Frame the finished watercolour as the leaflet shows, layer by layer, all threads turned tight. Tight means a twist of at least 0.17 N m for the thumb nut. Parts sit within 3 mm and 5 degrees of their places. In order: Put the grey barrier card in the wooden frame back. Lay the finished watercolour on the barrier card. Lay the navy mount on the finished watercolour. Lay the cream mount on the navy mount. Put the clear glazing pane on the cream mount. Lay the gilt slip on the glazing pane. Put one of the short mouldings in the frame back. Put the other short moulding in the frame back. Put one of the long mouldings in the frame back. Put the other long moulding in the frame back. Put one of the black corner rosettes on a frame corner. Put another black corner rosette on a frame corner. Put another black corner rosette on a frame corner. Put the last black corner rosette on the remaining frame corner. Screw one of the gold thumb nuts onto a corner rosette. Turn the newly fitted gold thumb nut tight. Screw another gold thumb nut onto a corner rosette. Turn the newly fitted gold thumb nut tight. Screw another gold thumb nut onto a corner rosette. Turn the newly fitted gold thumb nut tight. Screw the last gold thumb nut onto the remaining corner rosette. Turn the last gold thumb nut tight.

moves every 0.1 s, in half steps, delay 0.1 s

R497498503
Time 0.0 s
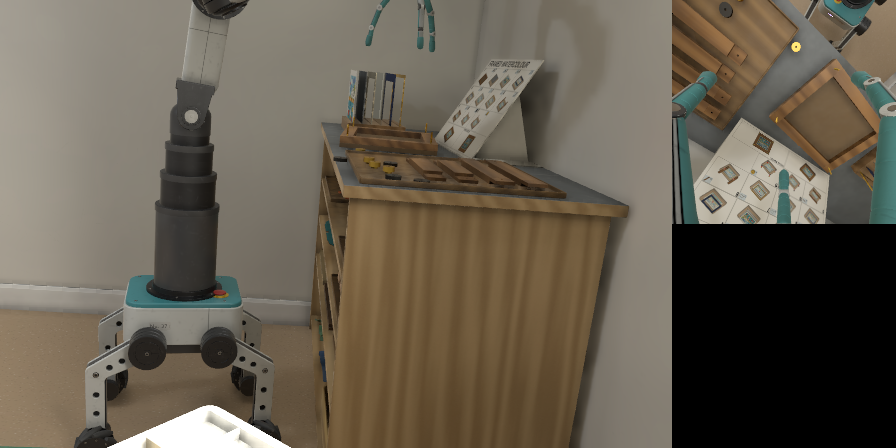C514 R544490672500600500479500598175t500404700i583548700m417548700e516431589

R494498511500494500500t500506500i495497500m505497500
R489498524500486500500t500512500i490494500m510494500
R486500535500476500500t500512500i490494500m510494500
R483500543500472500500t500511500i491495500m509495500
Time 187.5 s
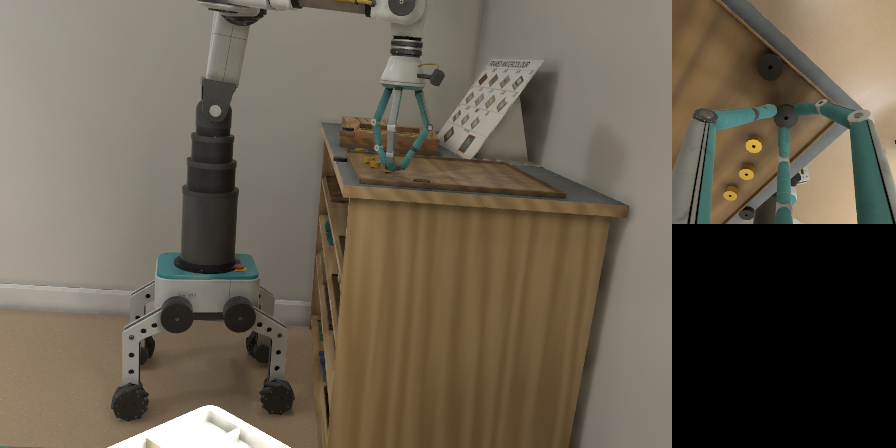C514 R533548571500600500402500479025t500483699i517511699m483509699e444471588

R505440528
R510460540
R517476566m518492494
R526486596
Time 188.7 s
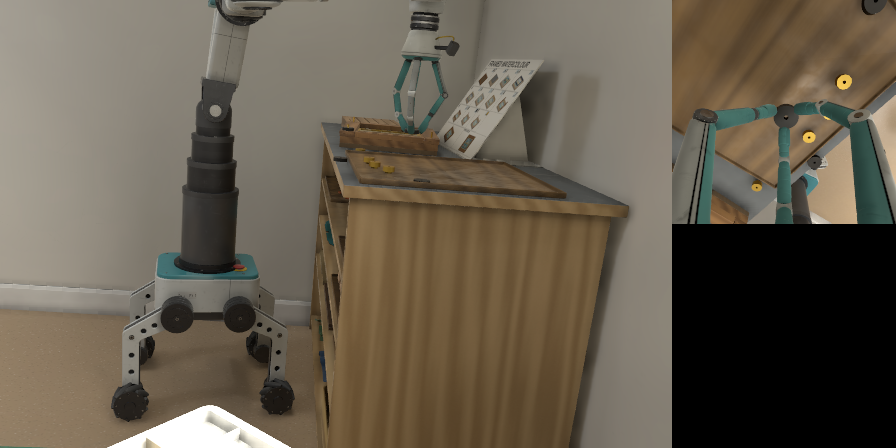C514 R546535614500600499402500479025t500483699i518510699m484510699e461469590

R538496634
R538496634503500500500e591496530
R536498636e591492536
R538496634e591490541
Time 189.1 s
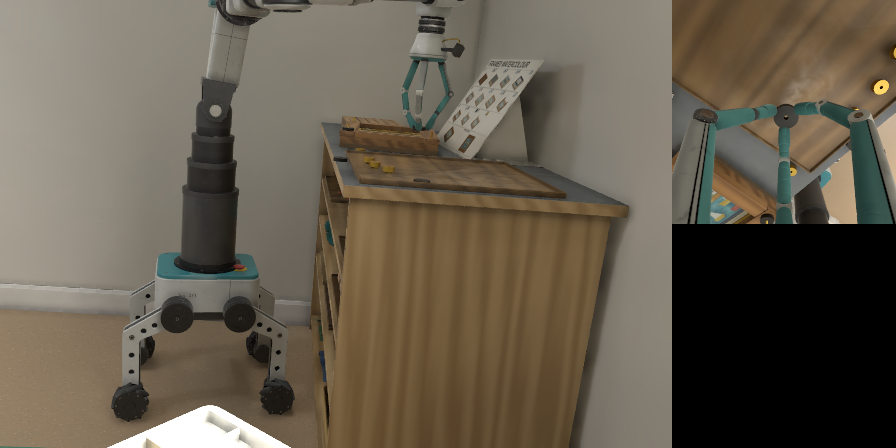C514 R553535637500600500402500479025t500483699i518510699m484510699e475468594

R538496634e594490549
R536496633
R536498633
R536496633t500511497m518493494
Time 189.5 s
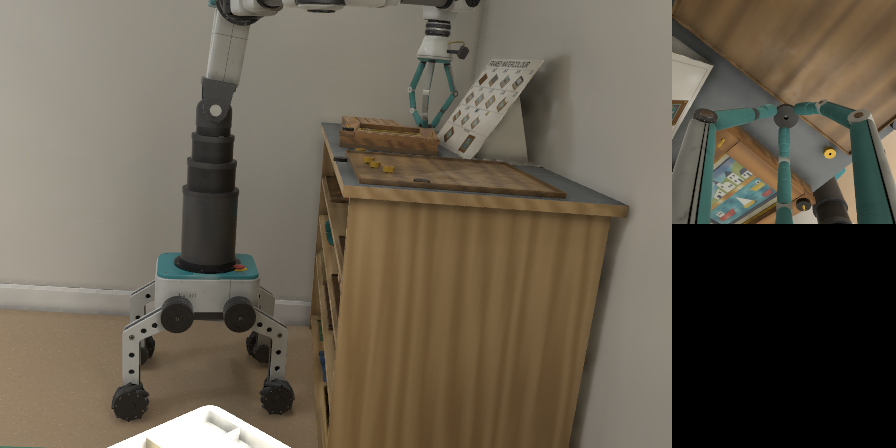C514 R560535659500600500402500479025t500483699i518510699m484510699e492466603

R532498626
R529498610
R521500581
R512502549
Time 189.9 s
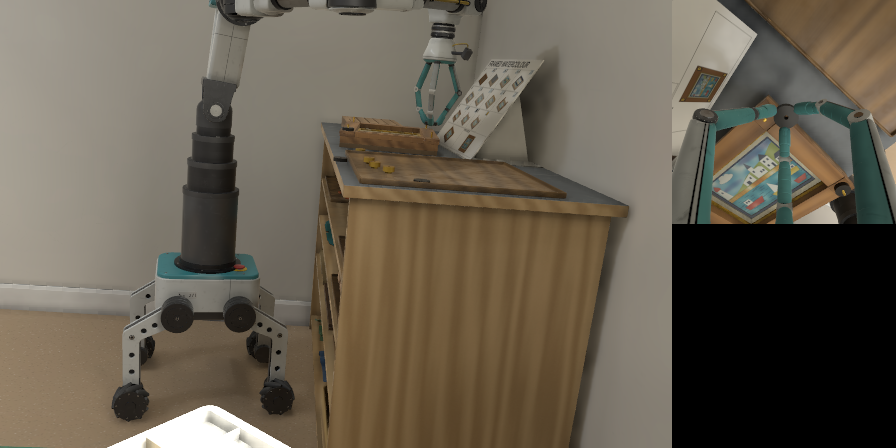C514 R566535680499600500402499479025t500483699i518510699m484510699e507466614

R505506523
R500510508
R497512506
R497512503
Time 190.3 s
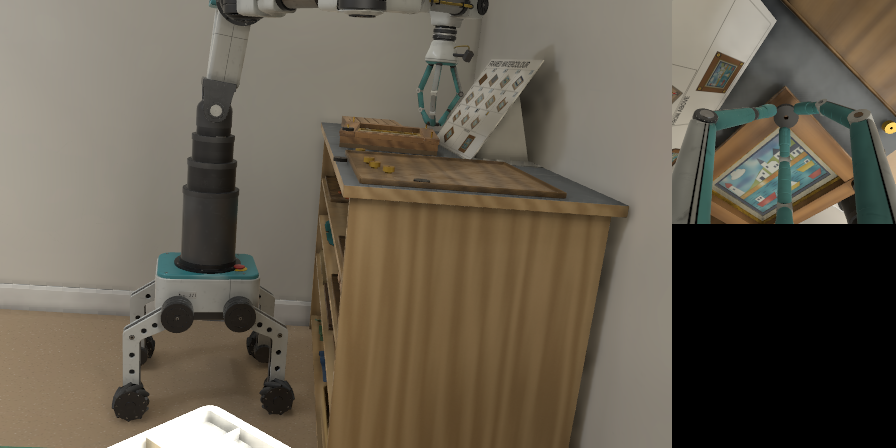C514 R569536686500600501402500479025t500483699i518510699m484510699e511466618

R497510503
R499504501499500499500
hold
hold
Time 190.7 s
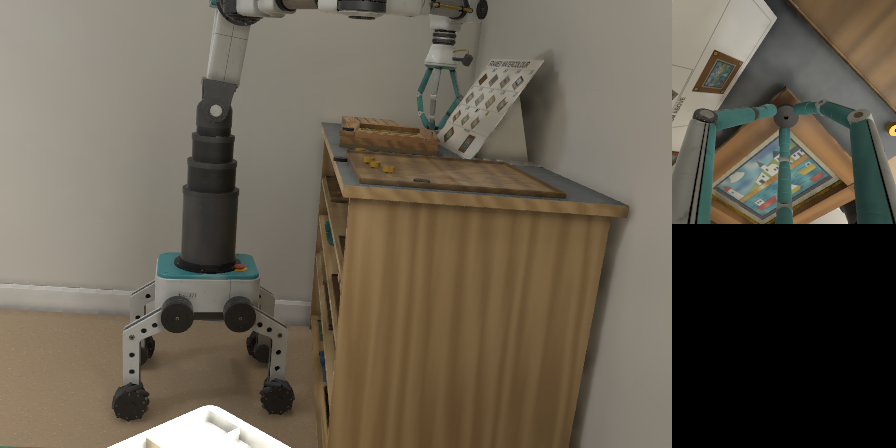C514 R569539687500600501402500479025t500483699i518510699m484510699e511467618

Ri481491493m517492494
hold
hold
R497498503
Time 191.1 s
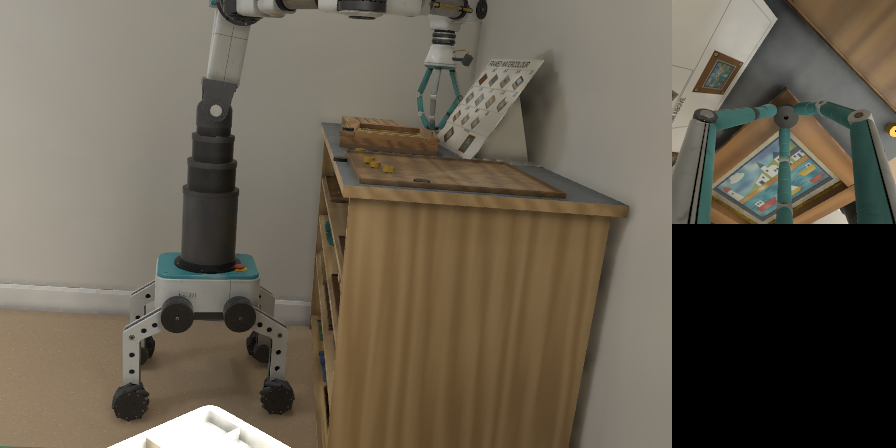C514 R569539687500600500402500479025t500483699i517511699m484510699e511467618

R497500503
R497502503
R497506500
R497506500
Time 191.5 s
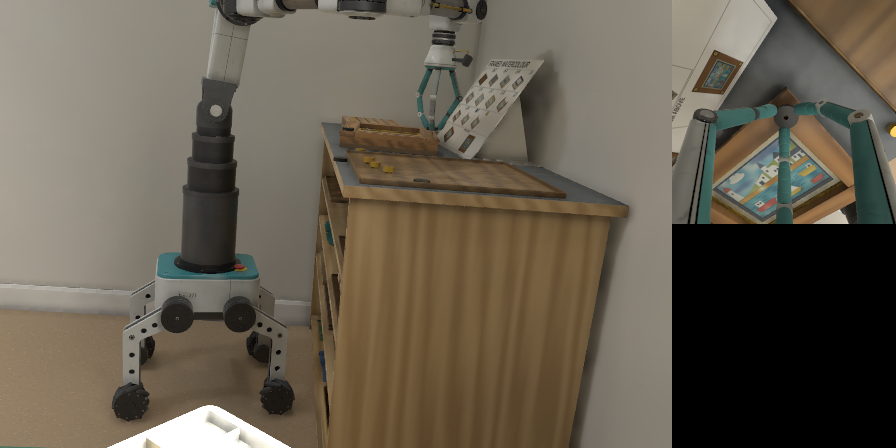C514 R569539687500600500402500479025t500483699i517511699m484510699e511467618

R497506500
R497504503e500496500
R497504503
R497502503
